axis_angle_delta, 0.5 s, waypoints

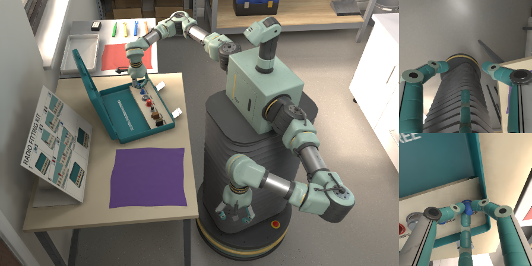R 375 -532 41, -4 -14 -99, -72 -68 13, 12, tips 0 -10 146, 16 9 146, -11 7 146. L 353 386 174, 0 0 -100, 100 -10 0, 64, tips 0 40 147, 34 -20 147, -34 -20 147. Base. Camera 761 909 1259, -31 -61 -73, -90 44 2

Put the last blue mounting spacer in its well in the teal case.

right position: 0.0 0.0 0.1; rotation: 0.16 -0.97 0.15 0.3; gripper: 2.6; thumb: 0.0 -1.0 0.0; index: 0.8 0.5 0.0; middle: -0.8 0.4 0.0
left position: 0.0 0.0 0.0; rotation: -0.65 -0.76 0.00 0.2; gripper: 6.4; thumb: 0.0 0.0 0.0; index: 0.1 0.0 0.0; middle: -0.1 0.0 0.0
base: 0.0 0.0 0.0
